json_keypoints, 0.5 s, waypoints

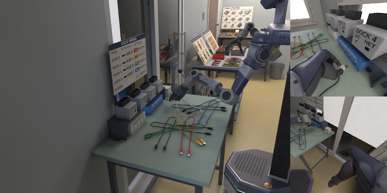R 363 -302 272, -16 34 -93, 90 43 1, 96, tips 15 -12 123, 21 106 124, 4 106 125, -13 107 122, -28 104 102. L 590 345 50, 56 7 -82, 6 -100 -4, 2, tips 15 -36 124, 16 -59 125, 7 -45 62, -10 -43 56, -22 -42 51. Base. Camera -177 1683 714, 55 -74 -38, -82 -58 -6
{"right": {"points": [381.2, -342.8, 382.9, 310.1, -326.3, 271.4, 415.0, -276.8, 272.1], "thumb": [15.0, -12.0, 123.1], "index": [21.1, 105.7, 124.2], "middle": [4.0, 106.3, 125.3], "ring": [-12.5, 106.7, 121.6], "little": [-28.1, 104.4, 102.2]}, "left": {"points": [522.1, 337.1, 148.4, 590.3, 334.4, 49.1, 589.0, 356.0, 50.0], "thumb": [15.4, -35.6, 124.2], "index": [16.0, -59.3, 125.0], "middle": [6.7, -45.2, 62.1], "ring": [-10.0, -43.2, 56.1], "little": [-21.7, -41.6, 51.3]}, "base": [0.0, 0.0, 0.000]}

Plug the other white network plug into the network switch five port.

{"right": {"points": [381.2, -342.5, 383.2, 310.1, -326.1, 271.6, 415.1, -276.6, 272.4]}, "left": {"points": [551.7, 330.7, 133.3, 619.4, 337.0, 34.0, 615.9, 356.7, 34.9], "thumb": [19.6, -53.8, 117.1], "index": [19.2, -41.5, 117.3], "middle": [6.6, -45.3, 62.1], "ring": [-10.1, -43.4, 55.9], "little": [-21.7, -41.6, 50.3]}, "base": [0.0, -0.1, 0.000]}
